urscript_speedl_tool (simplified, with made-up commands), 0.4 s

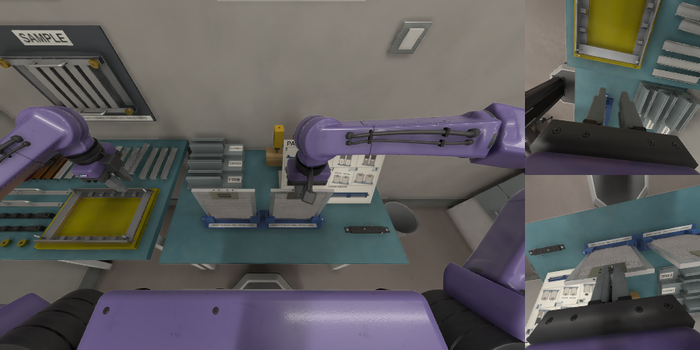R 109 441 250, 1 100 0, -100 1 0, 8. L -414 441 280, 0 100 0, 0 0 100, 26. Base. Head 0 55. Camera 1452, 0 82 57, 100 0 0

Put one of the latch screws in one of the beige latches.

right: speedl(in_tool([-0.032, 0.237, -0.016, 0.00, 0.00, 0.00]), a=5)
right: rq_move(254)
left: speedl(in_tool([0.000, 0.000, 0.000, 0.00, 0.00, 0.00]), a=5)
left: rq_move(185)
set_base([0.000, 0.000, 0.000])
set_head([0.00, 0.00])
